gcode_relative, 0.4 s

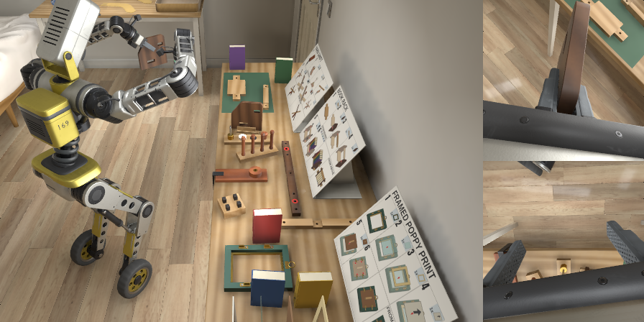R 378 -257 282, -13 12 -98, 71 71 0, 110. L 585 95 287, 67 -23 -71, -34 -94 -1, 14. Base. Camera -668 -1248 1068, 64 42 -65, 54 -84 0

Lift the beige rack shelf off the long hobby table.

T1 G91 G1 X-0.6 Y-0.7 Z-0.4
T2 G91 G1 X0.1 Y-1.8 Z0.1 A0.0 B0.0 C0.0 S0.0
M100 (base) 19.1 0.1 0.5
